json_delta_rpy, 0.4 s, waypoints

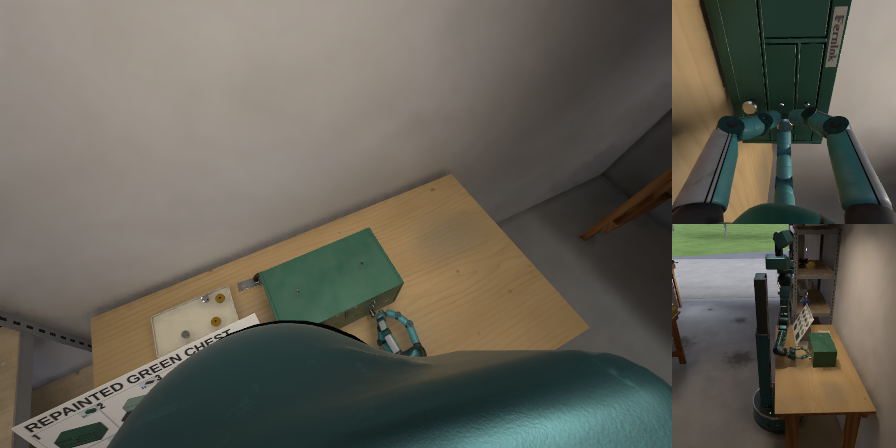R 240 -235 85, 100 -1 -2, 2 -51 86, 13, tips 0 -13 151, 13 7 151, -14 8 152. Base. Head -26 57. Camera 93 -28 876, 49 -23 -84, -43 -90 0

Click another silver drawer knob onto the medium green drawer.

{"arm": {"position": {"x": 6.1, "y": 9.3, "z": -3.5}, "rotation": {"roll": -0.6, "pitch": -1.4, "yaw": 0.1}, "grip": 0.15, "thumb": {"thumb_x": 0.0, "thumb_y": 26.6, "thumb_z": -17.3}, "index": {"index_x": -32.0, "index_y": -19.0, "index_z": -26.9}, "middle": {"middle_x": 32.6, "middle_y": -18.7, "middle_z": -26.4}}, "base": {"forward": -0.1, "left": 0.0, "turn_left": 0.0}}
